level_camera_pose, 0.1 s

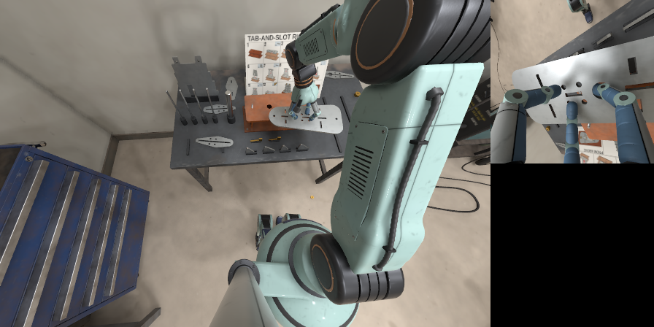R 251 554 433, 35 92 -17, -52 34 78, 35, tips 0 -27 143, 28 22 149, -12 7 140. Base. Camera 1501, 0 93 37, 100 0 0
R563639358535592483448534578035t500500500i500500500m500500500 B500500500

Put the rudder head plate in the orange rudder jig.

R562637358535592483448534578020t500501500i477481485 B554512529
